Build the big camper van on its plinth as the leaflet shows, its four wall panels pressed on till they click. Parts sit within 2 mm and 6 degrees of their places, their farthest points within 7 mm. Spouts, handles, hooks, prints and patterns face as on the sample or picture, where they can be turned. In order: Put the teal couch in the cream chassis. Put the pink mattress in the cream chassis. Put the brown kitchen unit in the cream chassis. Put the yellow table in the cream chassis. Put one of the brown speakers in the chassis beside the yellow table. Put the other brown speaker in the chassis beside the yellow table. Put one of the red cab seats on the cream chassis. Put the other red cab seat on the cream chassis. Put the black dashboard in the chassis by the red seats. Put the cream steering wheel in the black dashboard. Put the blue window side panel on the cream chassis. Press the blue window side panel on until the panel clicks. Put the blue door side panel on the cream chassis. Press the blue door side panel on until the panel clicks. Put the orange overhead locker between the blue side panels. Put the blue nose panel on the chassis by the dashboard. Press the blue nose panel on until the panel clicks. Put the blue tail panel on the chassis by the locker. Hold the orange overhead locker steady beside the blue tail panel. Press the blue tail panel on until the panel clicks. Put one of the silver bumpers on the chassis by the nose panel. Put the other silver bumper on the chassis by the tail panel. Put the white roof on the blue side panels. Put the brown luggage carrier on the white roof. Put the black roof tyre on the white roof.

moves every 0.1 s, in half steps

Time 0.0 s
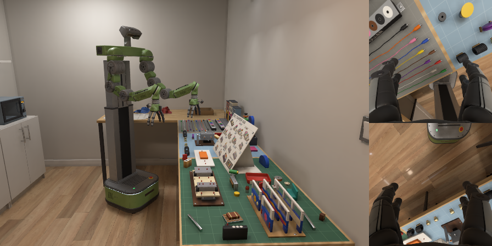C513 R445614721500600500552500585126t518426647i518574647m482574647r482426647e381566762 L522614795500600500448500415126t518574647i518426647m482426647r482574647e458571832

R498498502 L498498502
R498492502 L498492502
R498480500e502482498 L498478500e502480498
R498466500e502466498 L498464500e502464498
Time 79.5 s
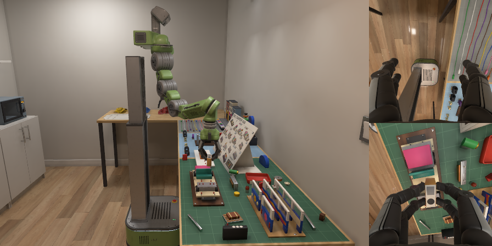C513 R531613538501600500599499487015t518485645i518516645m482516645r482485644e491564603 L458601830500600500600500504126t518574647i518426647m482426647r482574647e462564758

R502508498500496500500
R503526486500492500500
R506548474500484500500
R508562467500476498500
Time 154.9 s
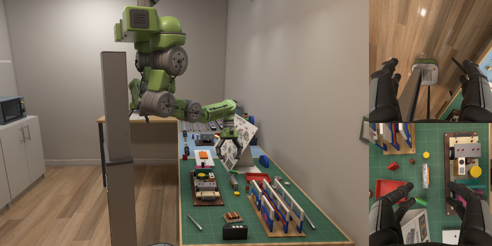C513 R556618549500594465400500500067t518458646i518542647m482542646r482458647e501551519 L417601674500600500594500534126t518574647i518426647m482426647r482574647e443564608

B472554453
B472556451
B473556452
B474553454
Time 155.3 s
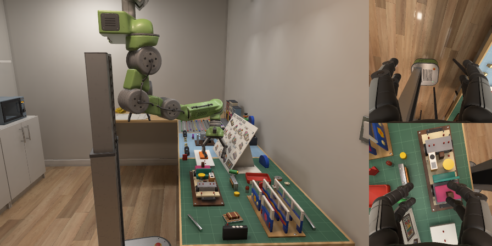C513 R537617553495594465401500514067t518458646i518542647m482542646r482458647e479551530 L418601697500600499598500520126t518574647i518426647m482426647r482574647e434564626

B476548458
B479542463
B483533471
B487523479
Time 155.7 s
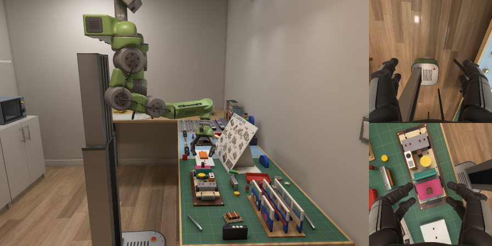C513 R523617558491593465403500525067t518458646i518542647m482542646r482458647e463551541 L421602714500600499600500509126t518574647i518426647m482426647r482574647e430564641

B493513488
hold
hold
hold
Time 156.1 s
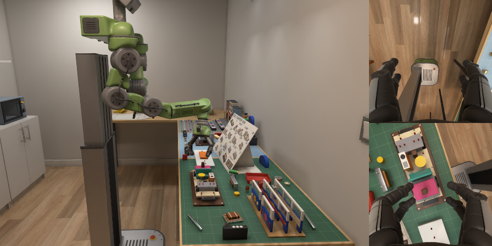C513 R521618558490594466404500527067t518458646i518542647m482542646r482458647e460551543 L422601716500600499600500507126t518574647i518426647m482426647r482574647e429564644

hold
hold
hold
hold
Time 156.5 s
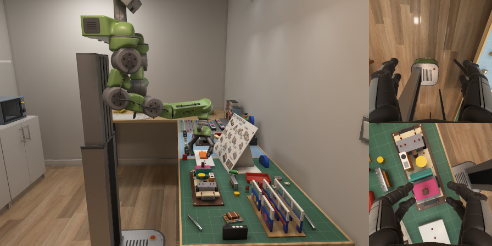C513 R522618559490593466404500527067t518458646i518542647m482542646r482458647e460551543 L422602717500600499600500507126t518574647i518426647m482426647r482574647e429564644

hold
hold
hold
R506494492500486500500
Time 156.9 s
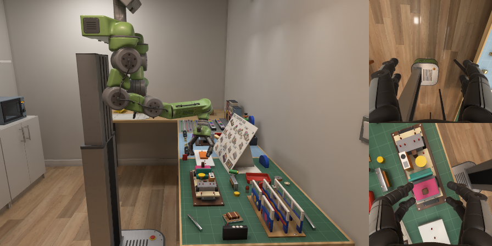C513 R522618559490594466404500527067t518458646i518542647m482542646r482458647e460551543 L422601716500600499600500507126t518574647i518426647m482426647r482574647e429564644

R511488485498472500500
R515490479498460500500
R515496477498456500500
R509504483498472498500
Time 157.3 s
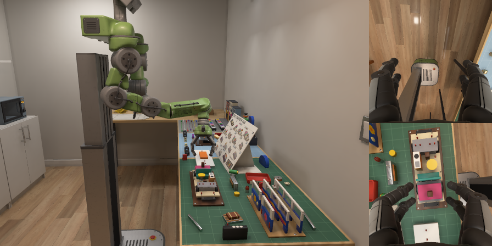C513 R525616555499593463400500501067t518458646i518542647m482542646r482458647e458551542 L422602717500600499600500507126t518574647i518426647m482426647r482574647e429564645

R502512492498490498500
R500510496
R500504498
hold
